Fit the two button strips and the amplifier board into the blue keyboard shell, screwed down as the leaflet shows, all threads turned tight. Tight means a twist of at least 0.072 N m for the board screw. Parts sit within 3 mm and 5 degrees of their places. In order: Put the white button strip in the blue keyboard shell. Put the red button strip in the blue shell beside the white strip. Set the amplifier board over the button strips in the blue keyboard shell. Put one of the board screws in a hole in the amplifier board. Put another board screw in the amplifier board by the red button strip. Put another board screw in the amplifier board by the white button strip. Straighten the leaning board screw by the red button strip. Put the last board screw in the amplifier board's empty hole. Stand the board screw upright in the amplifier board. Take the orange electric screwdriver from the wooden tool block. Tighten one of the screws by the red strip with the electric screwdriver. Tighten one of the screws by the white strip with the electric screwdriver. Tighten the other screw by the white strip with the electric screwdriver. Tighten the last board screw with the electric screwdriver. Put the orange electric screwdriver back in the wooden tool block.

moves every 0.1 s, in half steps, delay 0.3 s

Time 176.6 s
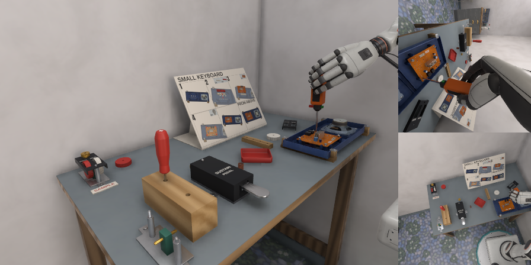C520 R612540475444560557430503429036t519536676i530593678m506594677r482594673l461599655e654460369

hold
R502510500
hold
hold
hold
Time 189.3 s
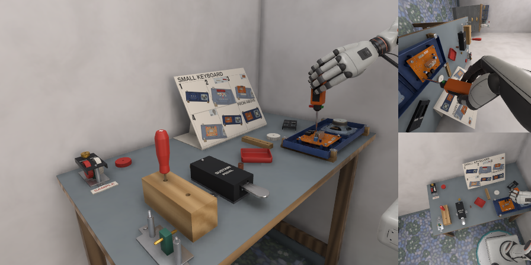C520 R612540475446562558428502431036t518536676i530593678m506594677r483594673l461599655e654460368

hold
hold
hold
hold
hold
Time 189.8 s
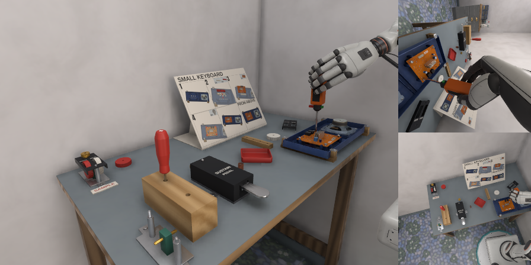C520 R612540475446561558428501431036t518536676i530593678m506594677r482593673l461599655e654460368

hold
hold
hold
hold
hold
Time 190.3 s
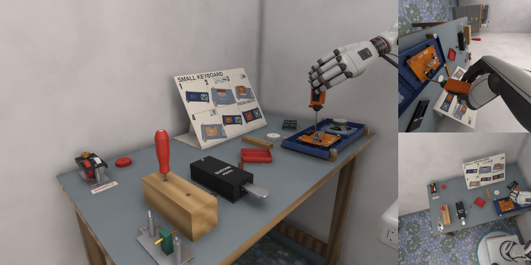C520 R612540475446561558428501431036t519536676i529593678m506594677r482593672l461599655e654460368

hold
hold
hold
hold
hold
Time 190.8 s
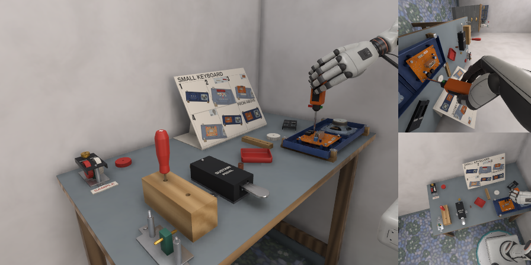C520 R612540475446561558428501431036t519536676i529593678m506593677r483592672l461599655e654460368

hold
hold
hold
hold
hold
